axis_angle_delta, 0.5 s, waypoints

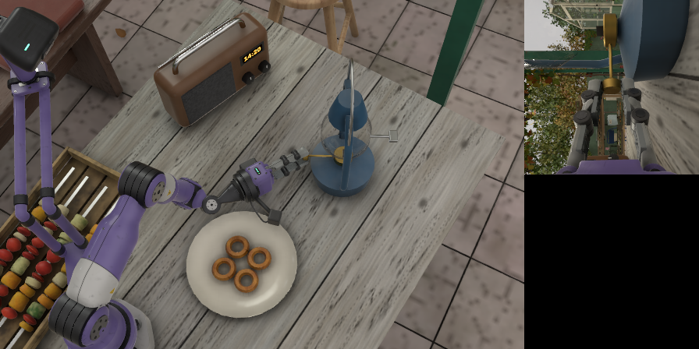R 440 250 64, 97 25 -4, -2 -7 -100, 19. Camera 277 -316 1133, 6 46 -89, 96 -26 -6

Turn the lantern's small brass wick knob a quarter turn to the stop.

position: 0.0 0.0 0.0; gripper: 3.6
